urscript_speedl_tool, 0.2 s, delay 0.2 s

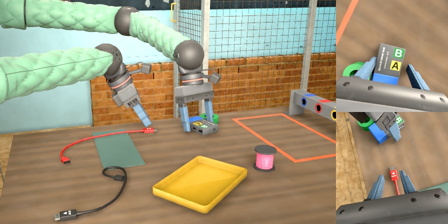R -68 363 1044, 49 87 9, 18 0 -98, 41. L 90 385 1055, 14 97 -21, -82 0 -57, 79. Camera 403, 0 31 95, 100 0 0

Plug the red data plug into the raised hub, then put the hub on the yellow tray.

speedl(in_tool([0.000, 0.000, 0.000, 0.00, 0.00, 0.00]), a=5) # right
rq_move(160) # right
speedl(in_tool([-0.001, 0.016, 0.000, 0.00, 0.00, 0.00]), a=5) # left
rq_move(72) # left
